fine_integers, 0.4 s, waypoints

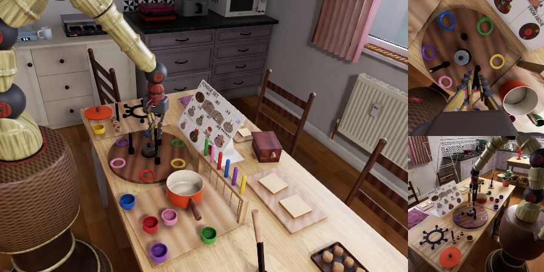R 481 -221 174, 0 2 -100, 43 -90 -1, 12. Base. Camera -231 -1028 927, 65 50 -57, 65 -75 7
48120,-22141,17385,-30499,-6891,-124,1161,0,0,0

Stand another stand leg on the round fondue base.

48126,-22943,14450,-30593,-6925,-75,0,4,-7,2
